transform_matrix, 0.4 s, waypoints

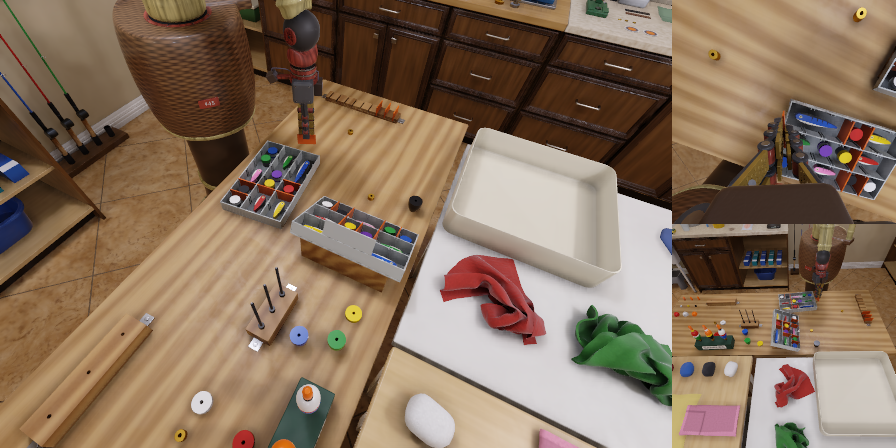R 419 231 107, 0 1 -100, 90 -45 -1, 2. Base. Camera 1139 -46 707, -52 29 -81, 43 90 5
matrix: 0.445 0.895 -0.005 0.419 0.895 -0.445 0.012 0.231 0.008 -0.009 -1.000 0.107; gripper: 0.002
base: 0.000 0.000 0.000

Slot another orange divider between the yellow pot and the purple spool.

matrix: 0.702 0.713 0.001 0.475 0.713 -0.702 0.001 0.116 0.001 0.000 -1.000 0.099; gripper: 0.000
